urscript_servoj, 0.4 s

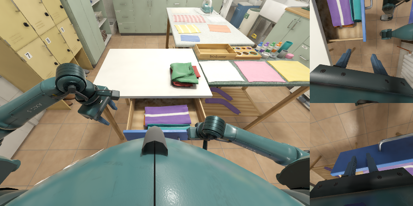R joints 21 51 -59 127 -148 85 64, 321 -198 782, 21 0 -98, 0 100 0, 30. L joints 43 52 -46 132 -110 100 138, 354 182 943, 10 -14 -98, -95 29 -14, 60. Torso joints 415. Base. Head 0 52. Camera 105 0 1336, 62 0 -78, 0 -100 0
servoj([0.3623, 0.8972, -1.0232, 2.2154, -2.5758, 1.4795, 1.1155]) # right
rq_move(186) # right
servoj([0.7525, 0.9018, -0.8080, 2.2964, -1.9263, 1.7487, 2.4046]) # left
rq_move(117) # left
set_torso([0.415])
set_base([0.000, 0.000, 0.0000])
set_head([-0.0013, 0.9010])

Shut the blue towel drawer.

servoj([0.3902, 0.8717, -1.0110, 2.1583, -2.5738, 1.4512, 1.0840]) # right
servoj([0.7530, 0.9008, -0.8085, 2.2943, -1.9265, 1.7487, 2.4035]) # left
